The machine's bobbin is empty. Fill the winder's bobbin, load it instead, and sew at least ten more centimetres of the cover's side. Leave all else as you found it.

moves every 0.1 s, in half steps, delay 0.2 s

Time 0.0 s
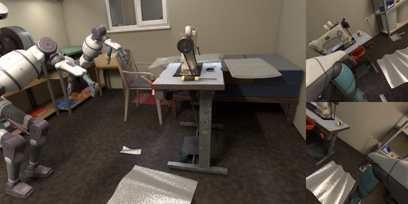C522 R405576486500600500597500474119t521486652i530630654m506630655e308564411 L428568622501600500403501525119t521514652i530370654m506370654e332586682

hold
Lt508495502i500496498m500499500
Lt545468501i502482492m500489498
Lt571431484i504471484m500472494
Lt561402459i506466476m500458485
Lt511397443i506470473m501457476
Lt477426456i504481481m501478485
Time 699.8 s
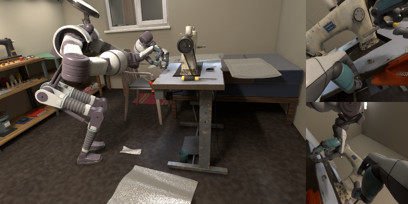C522 R513565595587550501544423547013t524535634i526582635m509555593e408544477 L514586639506600497402506521007t522461653i524424655m509444579e446592739

hold
hold
hold
L500502500
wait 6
L500502500
hold
hold
hold
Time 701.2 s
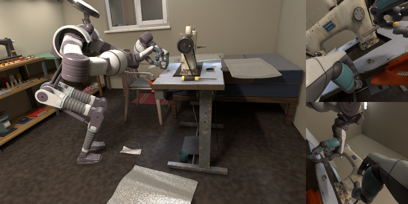C522 R513565595587550501544423547013t524535634i526582635m509555593e408544477 L514587639506600497402506521007t522461653i524424655m509444579e446592739

L498502500
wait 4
L498502501
hold
hold
hold
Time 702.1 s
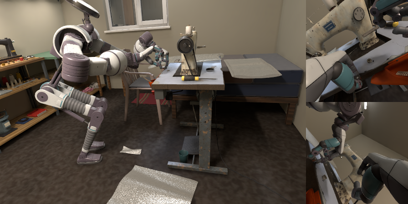C522 R513565595587550501544423547013t524535634i526582635m509555593e408544477 L514587639506600497402506521007t523461653i524424655m509444579e446593739

hold
hold
hold
L498502501
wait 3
L498502500
hold
hold
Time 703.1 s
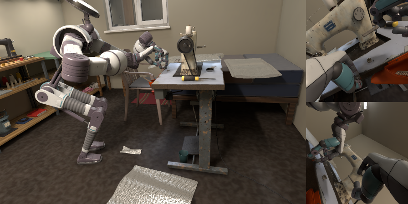C522 R513565595587550501544423547013t524535634i526582635m509555593e408544477 L513587640506600497402506521007t523461653i524424655m509444579e446593739

hold
L498502501
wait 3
L500498500
L500496500e503492503
L500494500
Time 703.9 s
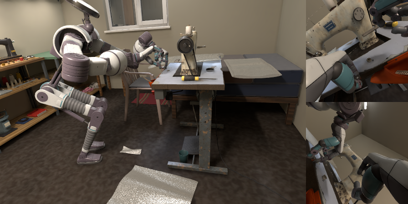C522 R513565595587550501544423547013t524535634i526582635m509555593e408544477 L513587640506600497402506521007t523461653i524424655m509444579e446593739

L500492500
hold
hold
hold
L504500499496500499500
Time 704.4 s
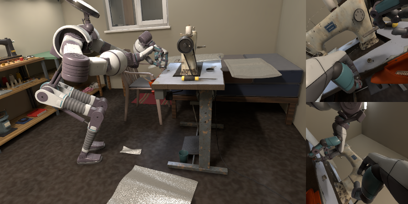C522 R513565595587550501544423547013t524535634i526582635m509555593e408544477 L513586640506600497402506521007t523461653i524424655m509444579e446591739

L508500500495500497500
L510502500493500496500
L511502498491500494500
L513502499491500494500
L513500499491500494500
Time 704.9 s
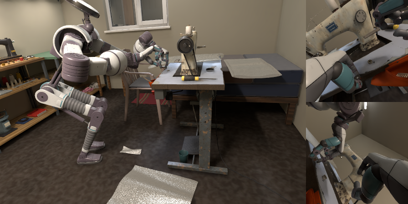C522 R513565595587550501544423547013t524535634i526582635m509555593e408544477 L515586639508599492403509521007t523461653i524424655m509444579e444593740

L510500500493498494500
L508502500493498494500
L511502498493500494500
L511502498493500496500
L506502499495500497500
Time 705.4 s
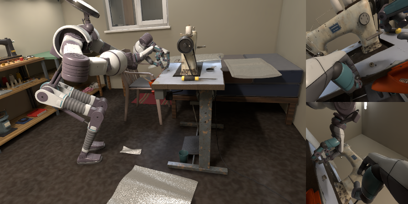C522 R513565595587550501544423547013t524535634i526582635m509555593e408544477 L518586639513598485403516519007t523461653i524424655m509444579e442596741

L502500500
hold
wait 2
L500502500
hold
L500502500
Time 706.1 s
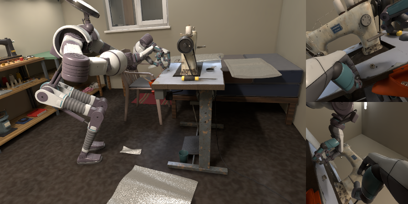C522 R513565595587550501544423547013t524535634i526582635m509555593e408544477 L519586639514598483403517519007t523461653i524424655m509444579e441597742

hold
hold
L500502500
hold
hold
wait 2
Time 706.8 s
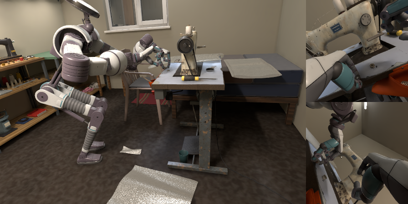C522 R513565595587550501544423547013t524535634i526582635m509555593e408544477 L519586639514598483403517519007t523461653i524424655m509444579e440597742

L500502500
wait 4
L500502500
hold
hold
hold
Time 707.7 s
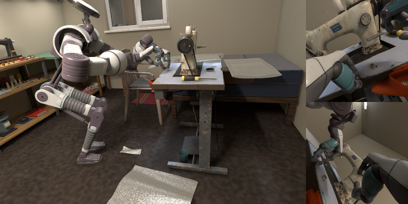C522 R513565595587550501544423547013t524535634i526582635m509555593e408544477 L519587639514598483403517519007t523461653i524424655m509444579e440598742

hold
L500502500
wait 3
Lt501492498i501508498
Lt499500500i500501500
Lt500501500i500499500
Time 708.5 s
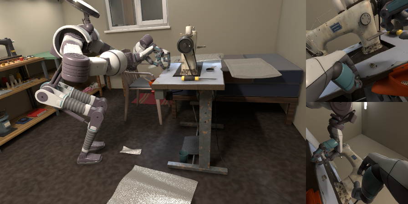C522 R513565595587550501544423547013t524535634i526582635m509555593e408544477 L519587639514598483403517519007t523461653i524423655m509444579e440598742

hold
hold
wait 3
Lt500503500i499498500
Lt500505500i499495500m500501505
Lm500502508
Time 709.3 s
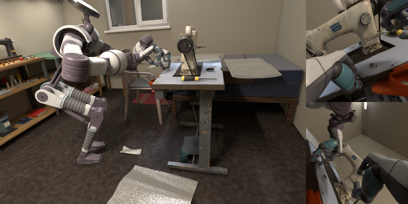C522 R513565595587550501544423547013t524535634i526582635m509555593e408544477 L519587639514598483403517519010t522463653i524421655m509444579e440598742

Lt499502500m500501505
Lm500502505
Lm500502505
hold
Lm500500503
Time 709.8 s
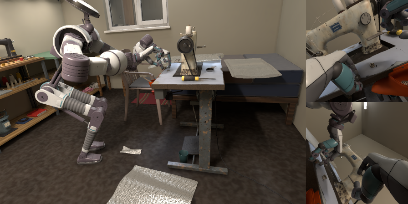C522 R513565595587550501544423547013t524535634i526582635m509555593e408544477 L519587639514598483403517519016t522468653i523416655m509447587e440598742

Lm500499502
hold
Lm500499501
Lm500499501
Lm500499501
Lm500499501
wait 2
L500494500
L500490500
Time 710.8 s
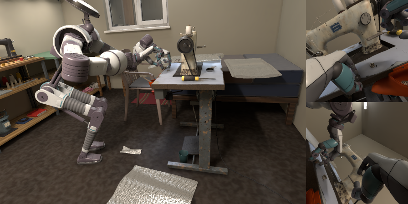C522 R513565595587550501544423547013t524535634i526582635m509555593e408544477 L519587639514598483403517519016t521468653i523416655m509446593e440598742

L500486500
L500486500
L500486500
L500488500
hold
